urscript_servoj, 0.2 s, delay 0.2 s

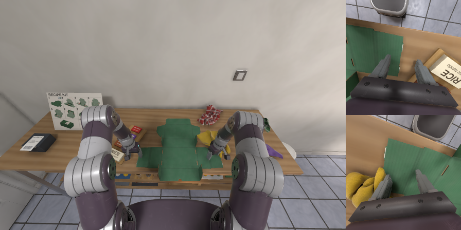R joints 13 38 37 82 9 25 -49, 448 -266 870, -1 7 -100, -46 88 6, 65. L joints 11 37 28 95 10 21 -23, 433 248 892, 0 -7 -100, 4 100 -7, 66. Torso joints 771. Base. Camera 26 1 1652, 72 0 -69, 0 -100 0
servoj([0.2340, 0.6616, 0.6424, 1.4287, 0.1519, 0.4364, -0.8553]) # right
rq_move(80) # right
servoj([0.1963, 0.6398, 0.4912, 1.6586, 0.1810, 0.3707, -0.4066]) # left
rq_move(76) # left
set_torso([0.771])
set_base([0.000, 0.000, 0.0000])

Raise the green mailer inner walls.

servoj([0.2469, 0.5511, 0.6625, 1.5496, 0.1685, 0.4048, -0.5800]) # right
rq_move(79) # right
servoj([0.1953, 0.6402, 0.4907, 1.6583, 0.1792, 0.3713, -0.4039]) # left
set_base([0.000, 0.000, 0.0002])
